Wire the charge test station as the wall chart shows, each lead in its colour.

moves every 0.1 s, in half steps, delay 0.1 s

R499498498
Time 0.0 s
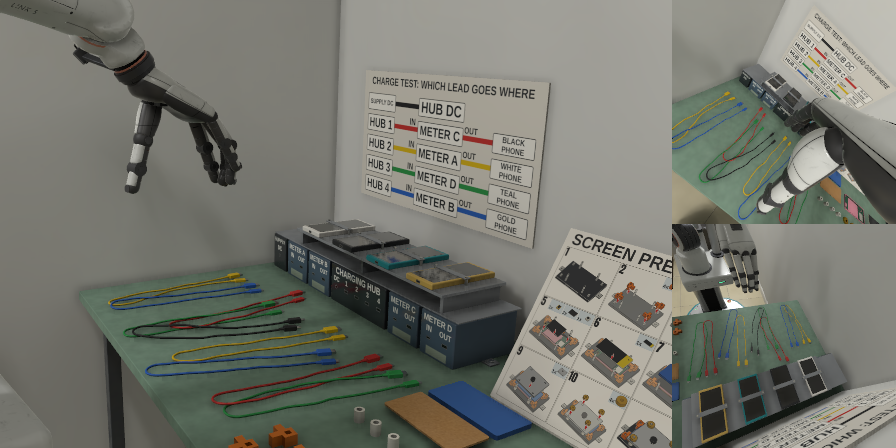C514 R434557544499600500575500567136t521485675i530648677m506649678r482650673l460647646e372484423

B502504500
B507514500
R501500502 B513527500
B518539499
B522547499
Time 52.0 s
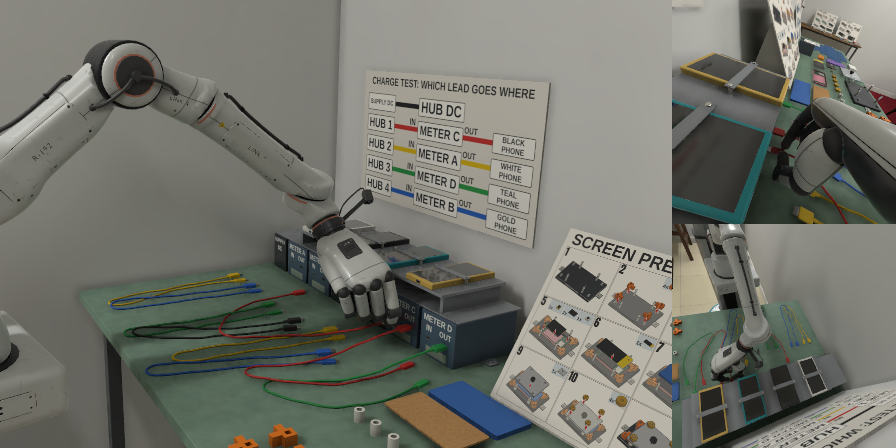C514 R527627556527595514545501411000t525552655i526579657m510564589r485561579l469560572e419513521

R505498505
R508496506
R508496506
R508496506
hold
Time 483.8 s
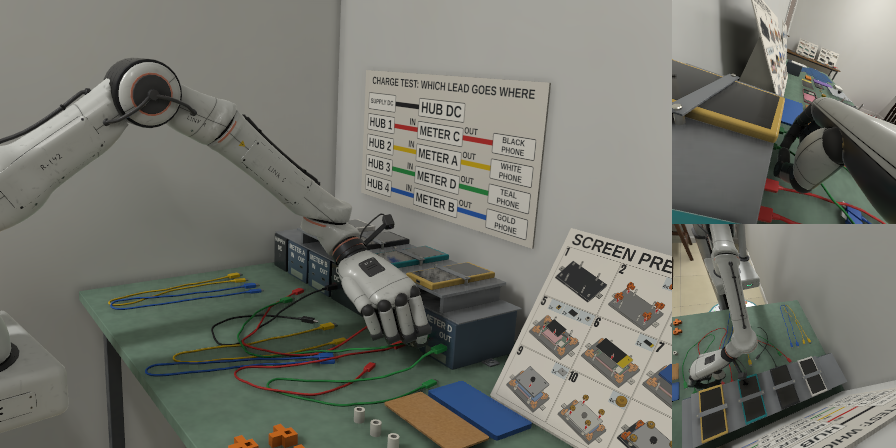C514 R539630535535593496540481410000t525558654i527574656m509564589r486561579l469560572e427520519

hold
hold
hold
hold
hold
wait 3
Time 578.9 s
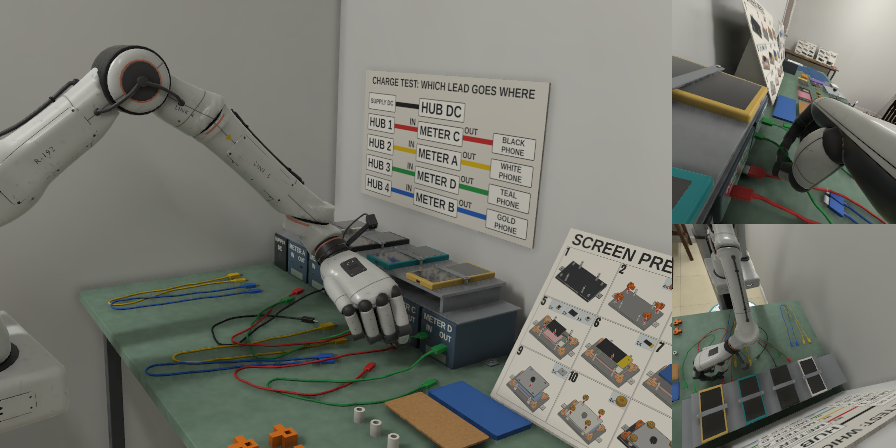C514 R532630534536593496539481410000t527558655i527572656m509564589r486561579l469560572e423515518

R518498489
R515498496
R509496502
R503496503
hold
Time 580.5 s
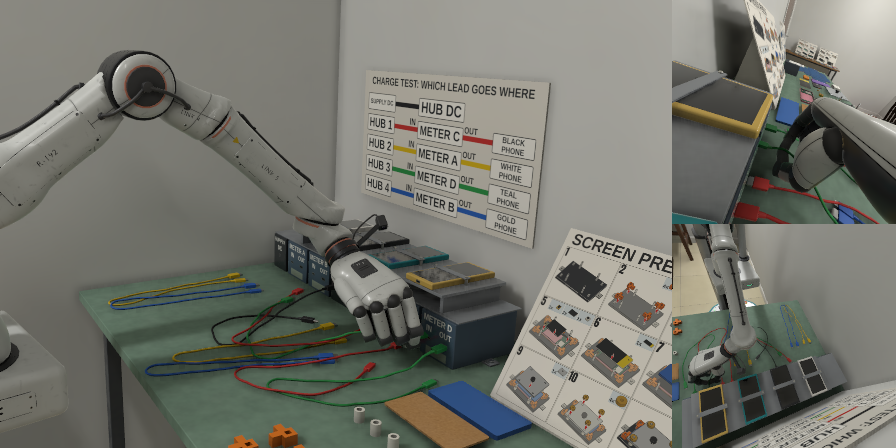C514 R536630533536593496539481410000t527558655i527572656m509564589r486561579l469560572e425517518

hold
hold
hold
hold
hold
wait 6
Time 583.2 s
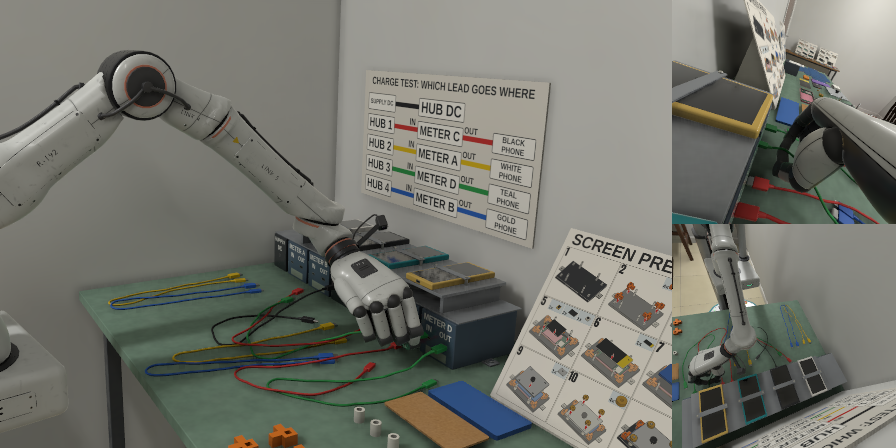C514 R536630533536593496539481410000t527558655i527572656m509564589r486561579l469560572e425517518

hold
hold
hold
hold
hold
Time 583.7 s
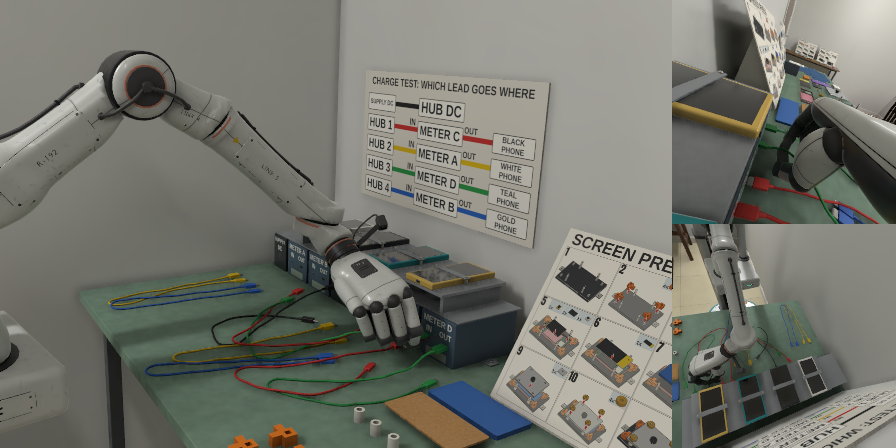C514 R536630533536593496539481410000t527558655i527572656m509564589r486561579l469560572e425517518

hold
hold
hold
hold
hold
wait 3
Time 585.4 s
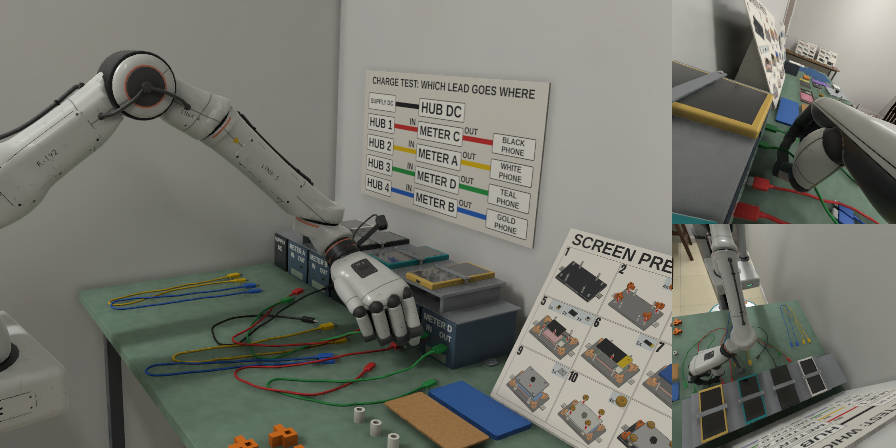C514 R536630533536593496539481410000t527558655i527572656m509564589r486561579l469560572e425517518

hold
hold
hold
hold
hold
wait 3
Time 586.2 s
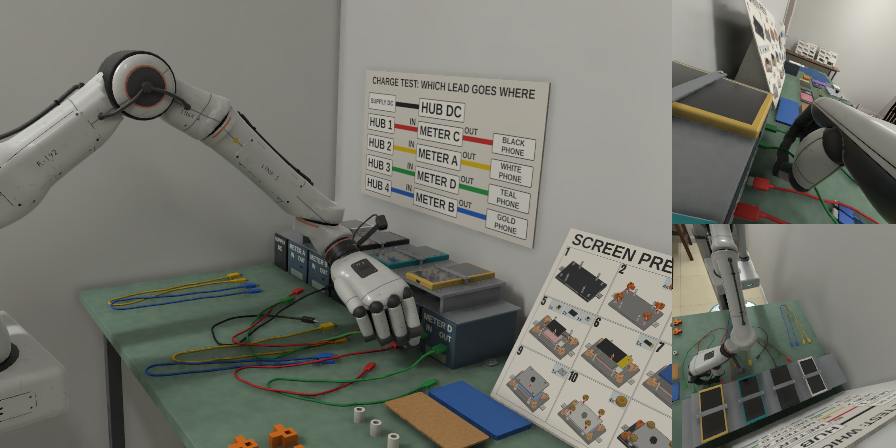C514 R536630533536593496539481410000t527558655i527572656m509564589r486561579l469560572e425517518

hold
hold
hold
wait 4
Rt500514491i503489492m500499503r500499502l501499502
Rt498502496i500501497m500499505r500499505l501498504
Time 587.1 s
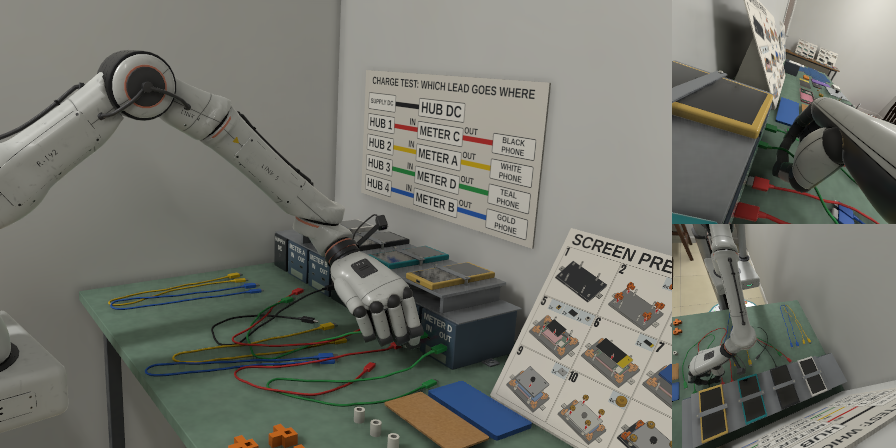C514 R536630533536593496539481410000t527558655i527572656m509564589r486561579l469560572e425517518

Rt498493500i499510500m499498513r500497512l501497510
Rt497491500i498511501m499499508r500499508l501498506
Rt498491501i499508502r500499504l500499503
Rt498494500m500500503r500500503l500500502
Rm500500503
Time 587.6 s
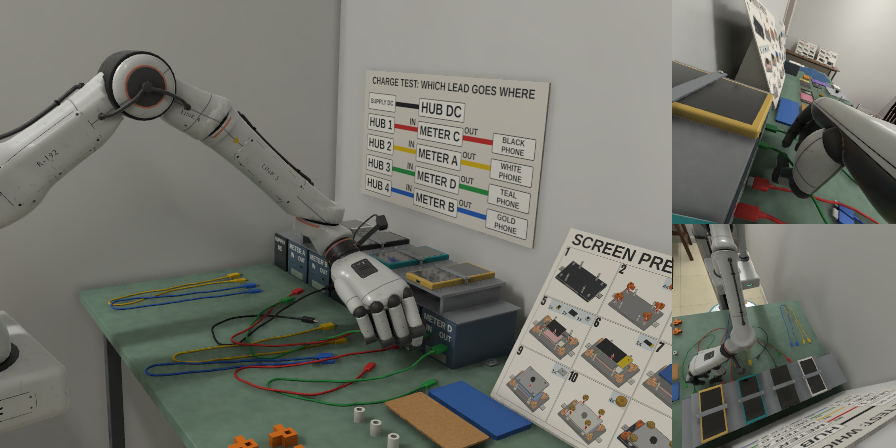C514 R536630533536593496539481410003t524549655i526584657m509562600r486558590l469556580e425517518

Rm500500503r500500503l501500502
R502498508502500501500m500500503r500499502l501500502
R506498515507500502500m500500503
R509498516507500504500t501501500l500499502
R510498512505500503500t501502500
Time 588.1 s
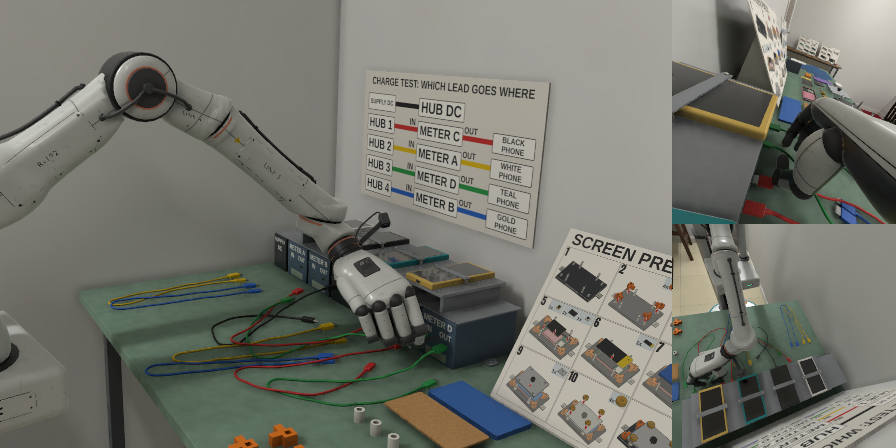C514 R537630535534594498540484410005t523546654i526584657m509562605r486557594l470556584e425517518

R508496506t501503500
R502498499502500499500
hold
hold
hold
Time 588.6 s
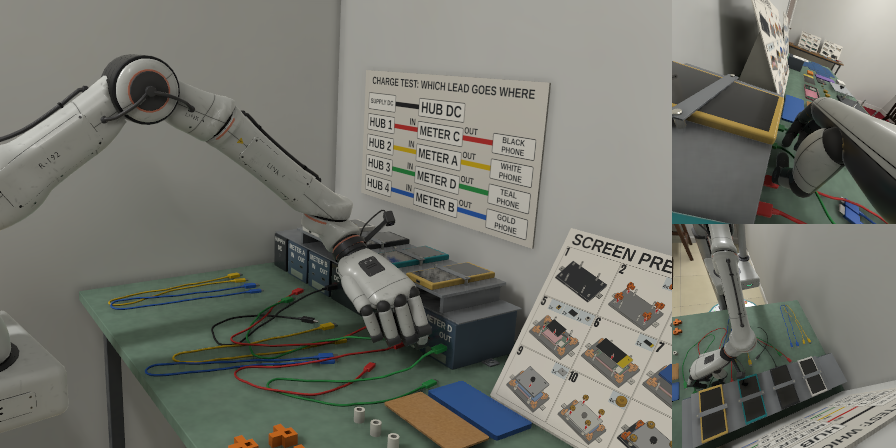C514 R539630537534594500540486409002t524549654i526584657m509562605r486557594l469555585e426518518

hold
hold
hold
Rt500504500i500495500
hold
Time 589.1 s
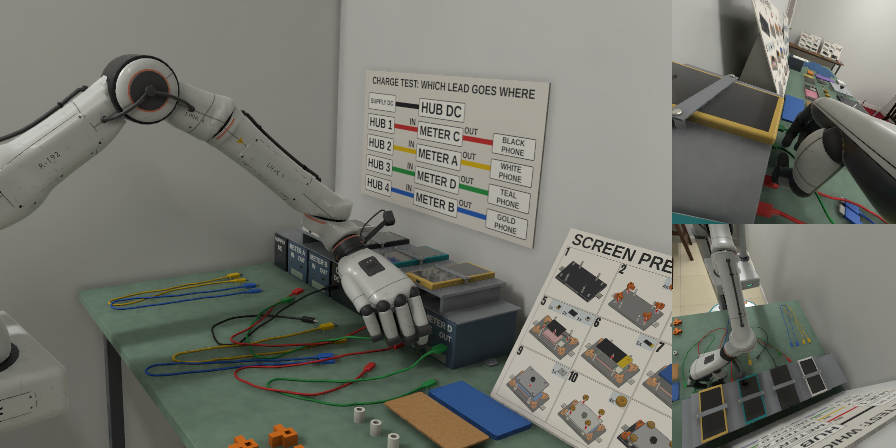C514 R539630537534594500540486409001t524550654i526583657m509562605r486557594l469555585e426518518

Rt500504500i500494499
Rt500503500i501494499
Rt500503500
Rt500504500i501495500
Rt500504500i500495500
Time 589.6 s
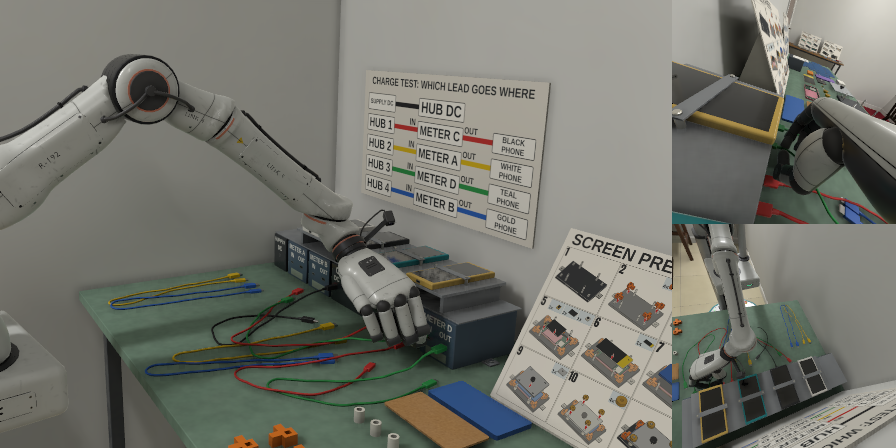C514 R539630537534594500540486409000t524554655i526577657m509562605r486557594l469555585e426518518

Rt500505499
Rt500504498i500496498l501500499
Rt501512494i502489494m500500497r500501497l501501497
Rt503518489i504483489m500499495r500500496l501501496
Rt503520489i504481488r500500496
Rm500500495r500500496l501501496
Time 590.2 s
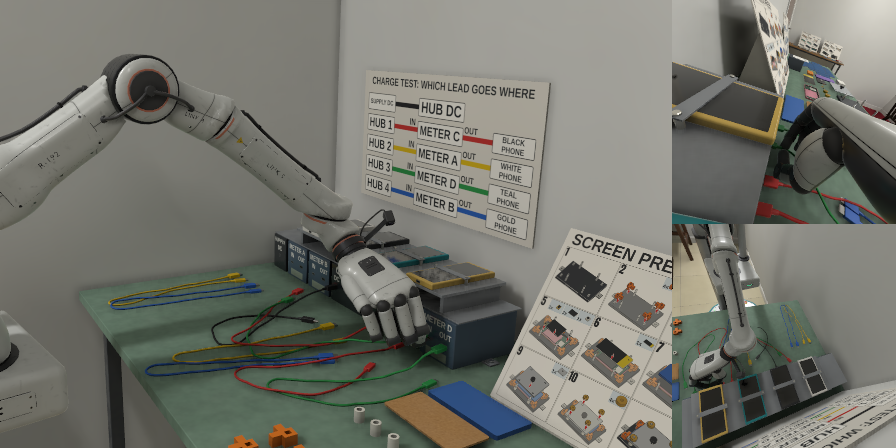C514 R539630536534594500540486409000t525557654i527574656m509561602r486557591l470556581e426518518

Rm500500495r500500496
R496496499r500500496l501501497
R493496496i503483490m500500496r500501496l500501497
R490498494m500500496r499501496l500500497
R490500493m500500496r499501496l500501497
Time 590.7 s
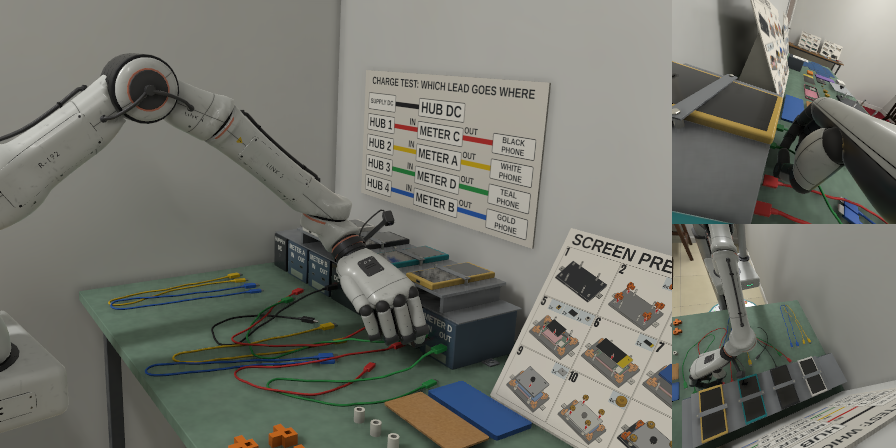C514 R538630536534594500540486409000t525557654i527574656m509561596r486557585l470558577e426518518

R488500493m500501496r499501497l500501497
R486500494r500502497
R485500492m500502498l500501498
R483500490r500502499
Rm500501499r499502499
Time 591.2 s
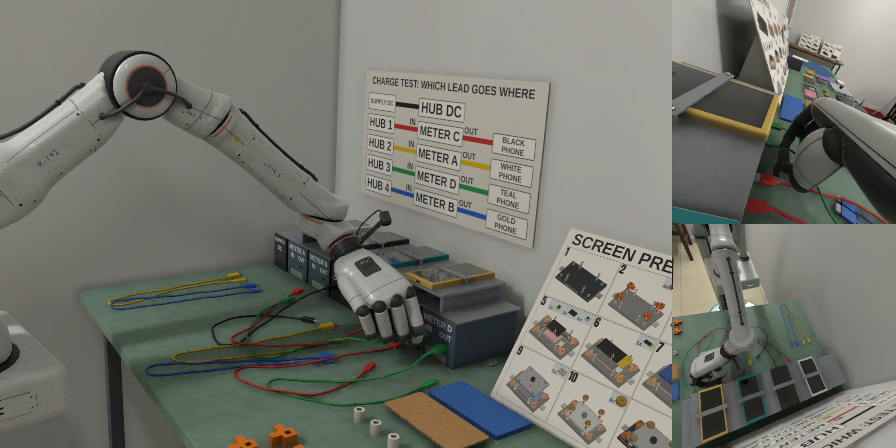C514 R537630536534594500540486409000t526558654i528572656m509563590r486559580l469559573e425517518

Ri503483489
hold
hold
Rt501518490
hold
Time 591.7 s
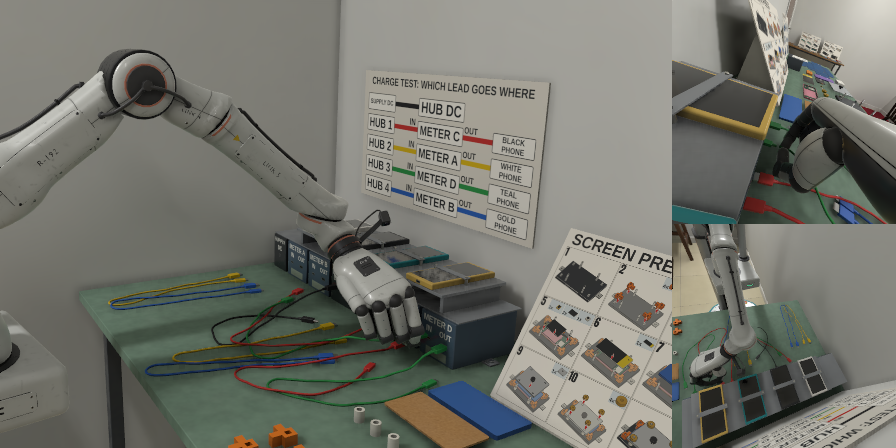C514 R536630536533594500540486410000t527558654i527573657m509564589r485561579l469560572e425516518

hold
hold
hold
hold
hold
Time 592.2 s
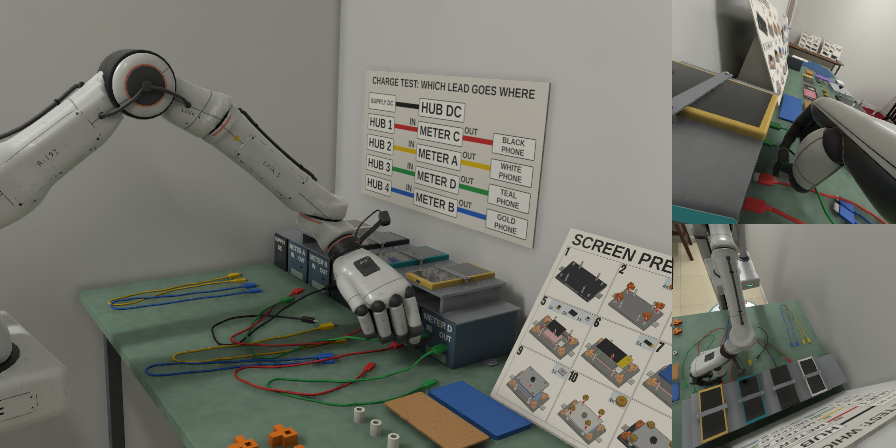C514 R536630536533594500540486410000t527558654i527573657m509564589r485561579l469560572e425516518

hold
hold
hold
hold
hold
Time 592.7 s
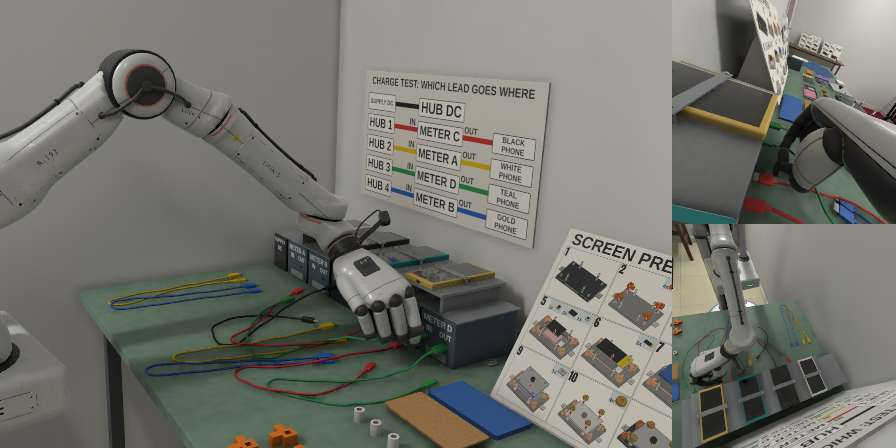C514 R536630536533594500540486410000t527558654i527573657m509564589r485561579l469560572e425516518

hold
hold
hold
hold
hold
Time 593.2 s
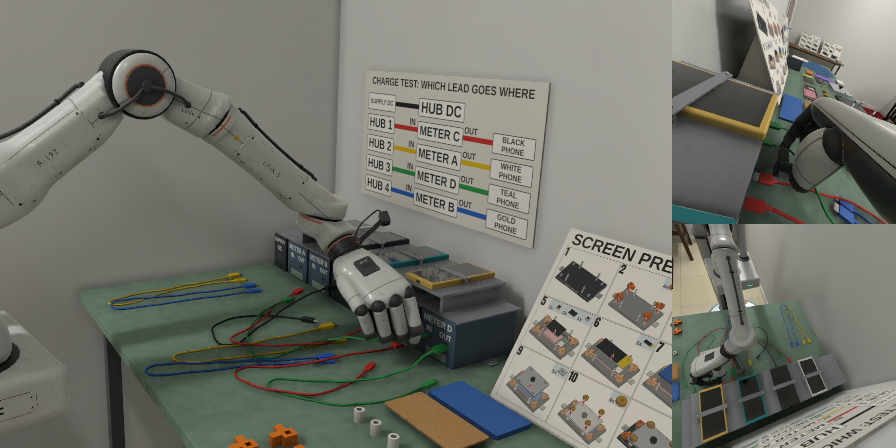C514 R536630536533594500540486410000t527558654i527573657m509564589r485561579l469560572e425516518

hold
hold
hold
hold
hold
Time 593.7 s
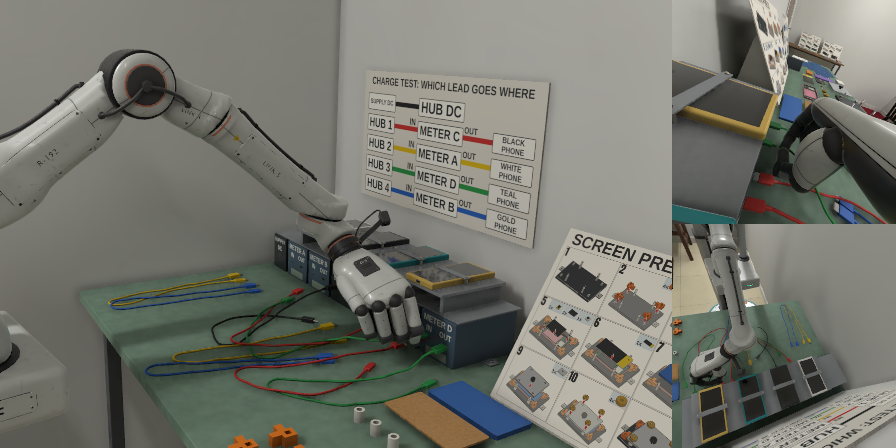C514 R536630536533594500540486410000t527558654i527573657m509564589r485561579l469560572e425516518

hold
hold
hold
hold
hold
hold
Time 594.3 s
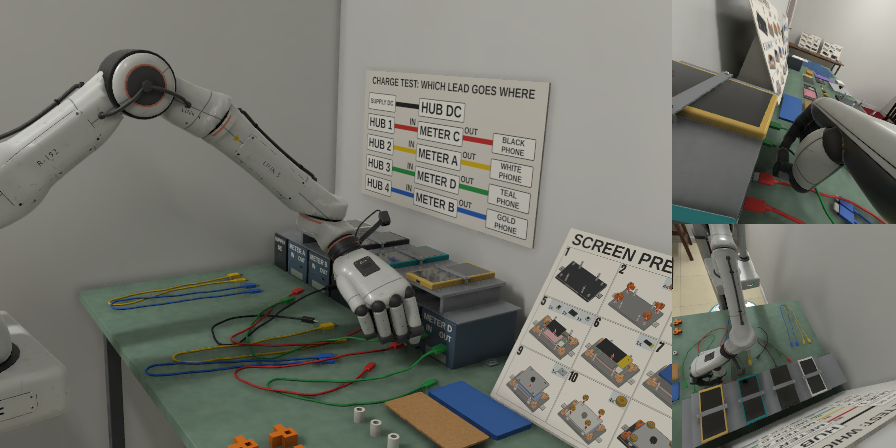C514 R536630536533594500540486410000t527557655i527573657m509564589r485561579l469560572e425516518

hold
hold
hold
hold
hold
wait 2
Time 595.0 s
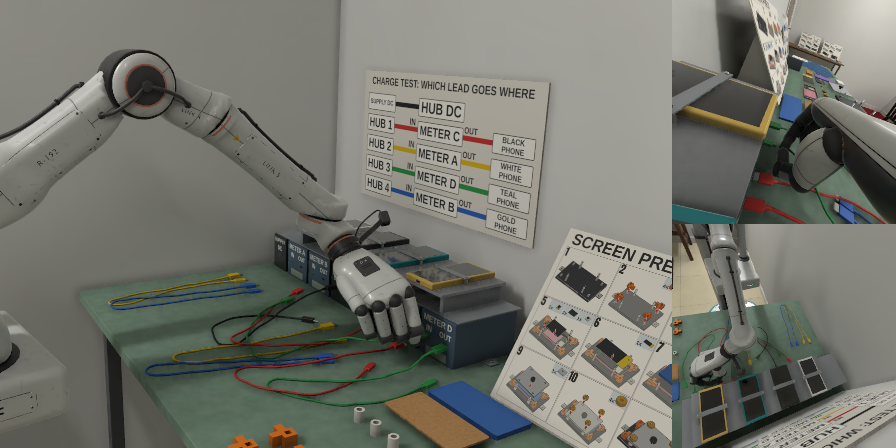C514 R536630536533594500540486410000t527557655i527573657m509564589r485561579l469560572e425516518

hold
hold
hold
hold
hold
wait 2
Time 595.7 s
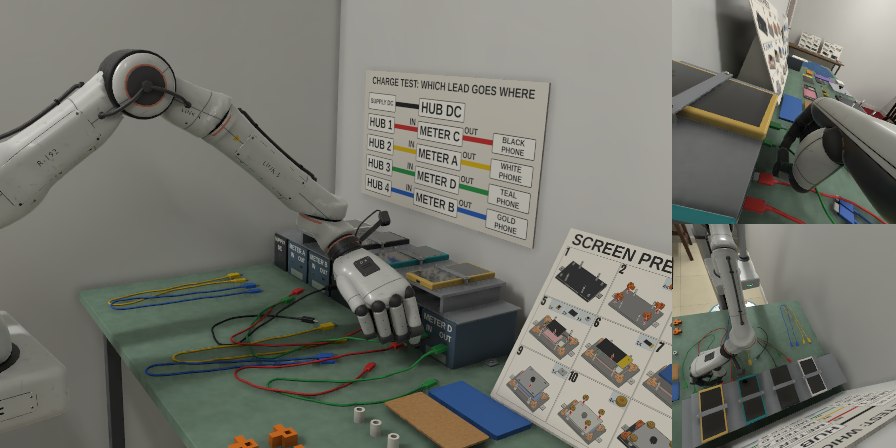C514 R536630536533594500540486410000t527557655i527573656m509564589r485561579l469560572e425516518

hold
hold
hold
hold
hold
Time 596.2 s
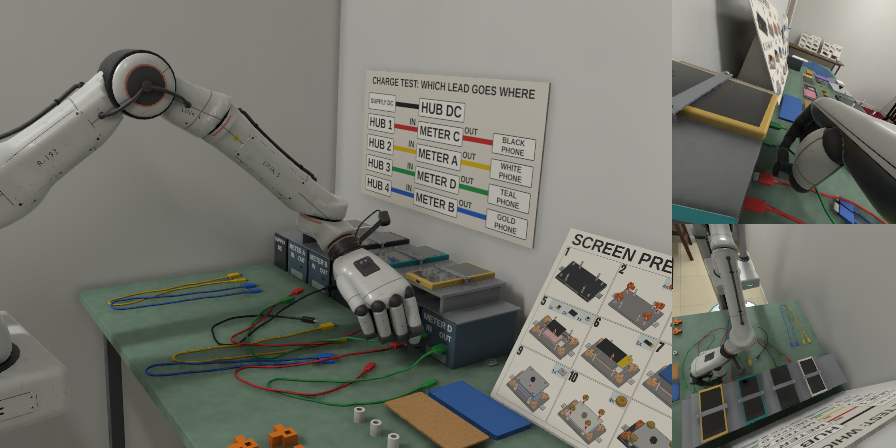C514 R536630536533594500540486410000t527557655i527573656m509564589r485561579l469560572e425516518

hold
hold
hold
hold
hold
hold
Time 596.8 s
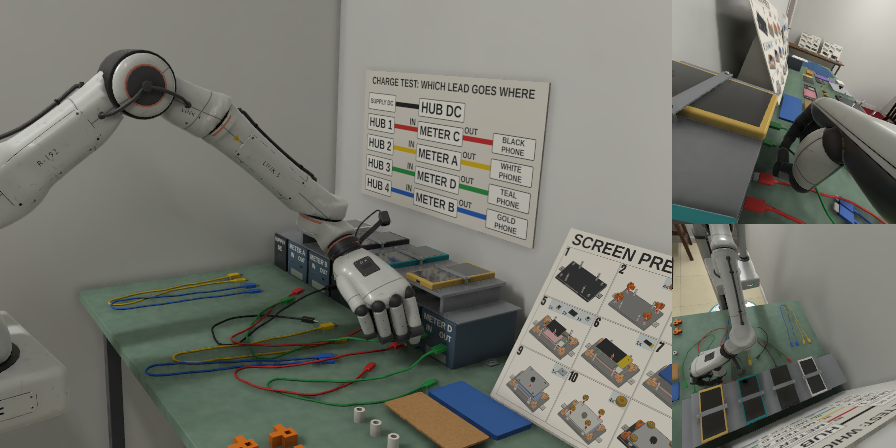C514 R536630536533594500540486410000t527557655i527573656m509564589r485561579l469560572e425516518

hold
hold
hold
hold
hold
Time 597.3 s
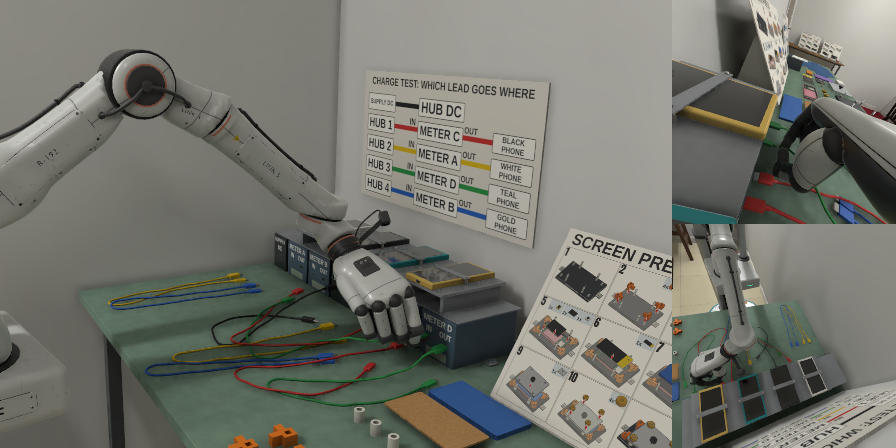C514 R536630536533594500540486410000t527557655i527573656m509564589r485561579l469560572e425516518

hold
hold
hold
hold
hold
hold
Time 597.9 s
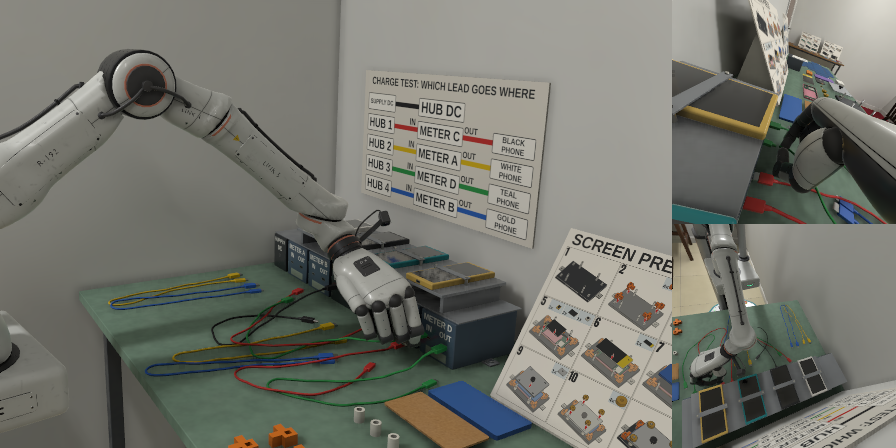C514 R536630536533594500540486410000t527557655i527573656m509564589r485561579l469560572e425516518

hold
hold
hold
hold
hold
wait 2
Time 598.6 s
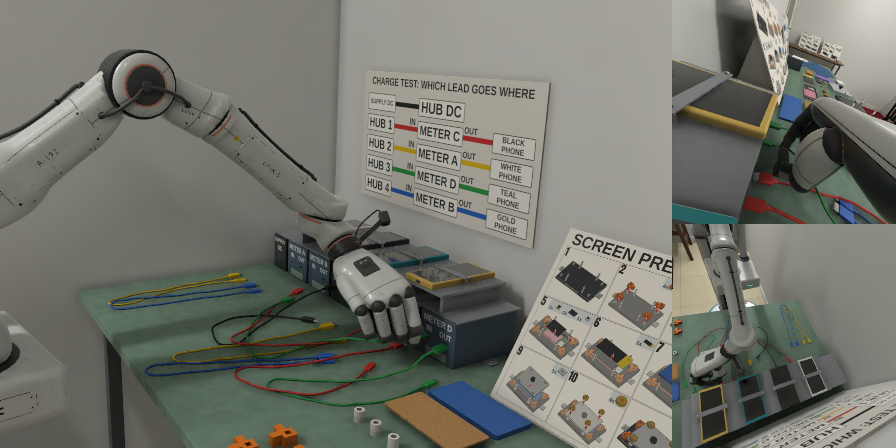C514 R536630536533594500540486410000t527557655i527573656m509564589r485561579l469560572e425516518

hold
hold
hold
hold
hold
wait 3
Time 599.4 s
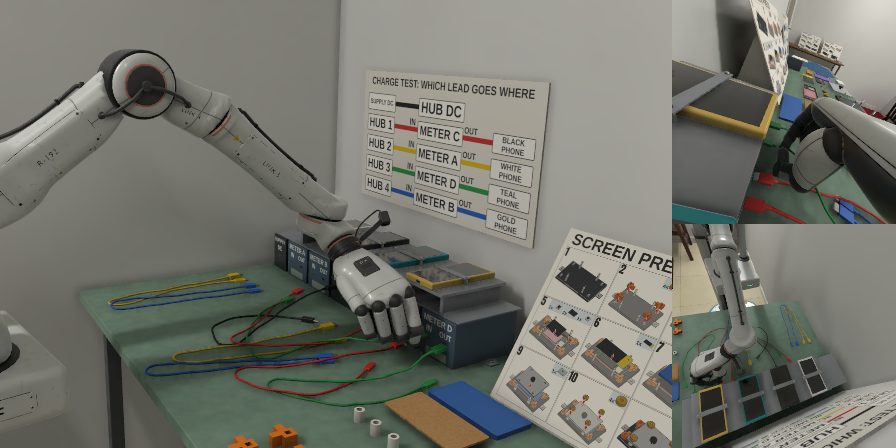C514 R536630536533594500540486410000t527557655i527573656m509564589r485561579l469560572e425516518

hold
hold
hold
hold
hold
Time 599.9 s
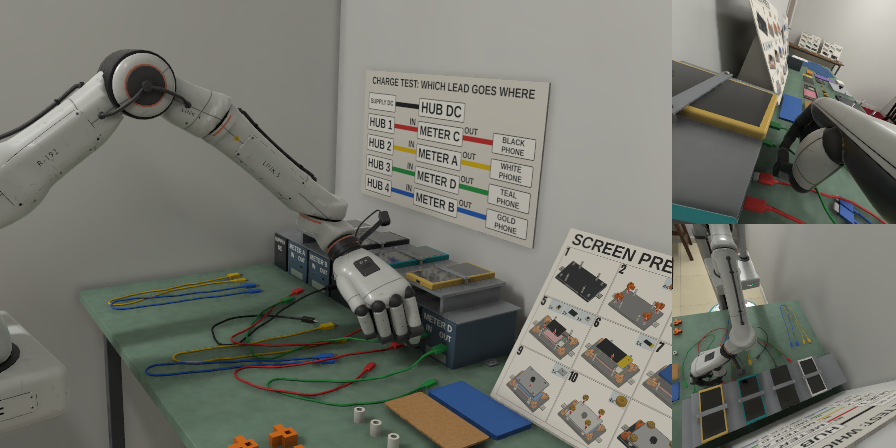C514 R536630536533594500540486410000t527557655i527573656m509564589r485561579l469560572e425516518

hold
hold
hold
hold
hold
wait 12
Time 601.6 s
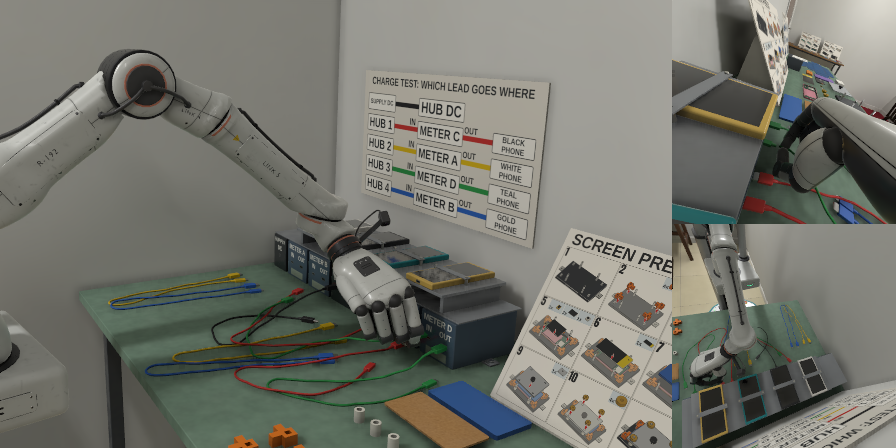C514 R536630536533594500540486410000t527557655i527573656m509564589r485561579l469560572e425516518

hold
hold
hold
hold
hold
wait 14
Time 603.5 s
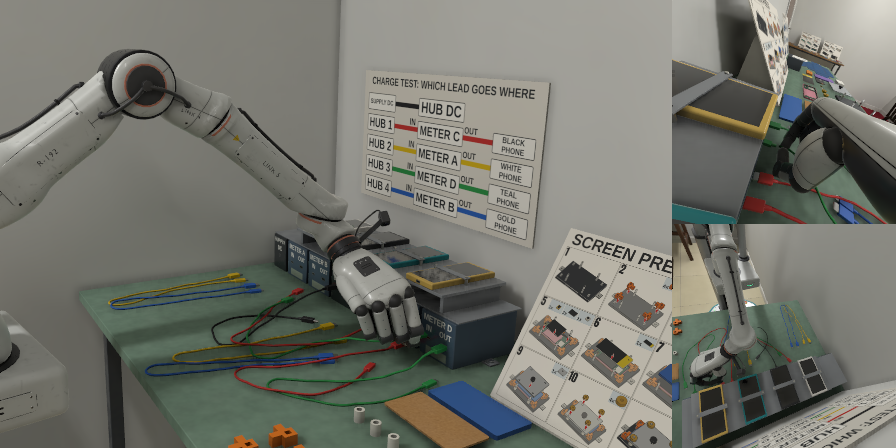C514 R536630536533594500540486410000t527557655i527573656m509564589r485561579l469560572e425516518

hold
hold
hold
hold
hold
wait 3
